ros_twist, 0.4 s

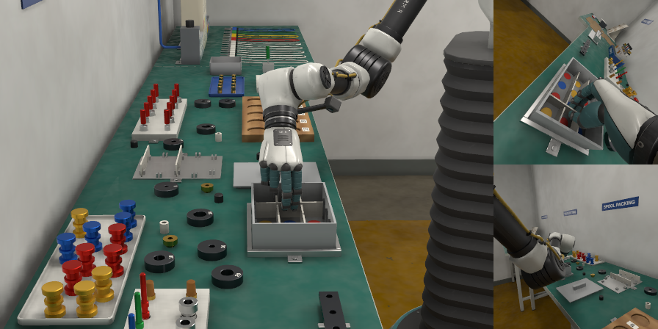R 562 -355 36, 8 2 -100, 91 40 8, 0, tips 16 40 124, 24 53 125, 7 53 125, -10 43 56, -22 42 51. Base. Camera 1681 34 551, -86 -37 -35, -39 92 0

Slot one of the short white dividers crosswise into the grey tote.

twist: {linear: {x: -0.001, y: 0.000, z: -0.004}, angular: {x: 0.00, y: 0.00, z: 0.00}}
gripper: {position: 0.000}
thumb: {thumb_x: -0.001, thumb_y: -0.015, thumb_z: 0.005}
index: {index_x: 0.000, index_y: 0.006, index_z: 0.002}
middle: {middle_x: 0.001, middle_y: 0.006, middle_z: 0.004}
ring: {ring_x: 0.000, ring_y: 0.000, ring_z: 0.000}
little: {little_x: 0.000, little_y: 0.000, little_z: 0.000}
cmd_vel: {linear: {x: 0.000, y: 0.000}, angular: {z: 0.000}}
